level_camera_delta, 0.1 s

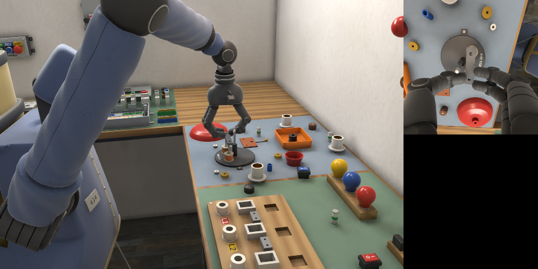R 56 495 1119, 0 100 -1, -99 0 -12, 11, tips 0 -19 159, 15 14 160, -15 14 159. Base. Camera 571, -2 40 92, 100 4 0

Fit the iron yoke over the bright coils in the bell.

R498501500498500497489t500517488i500486492m500487492 B500500500
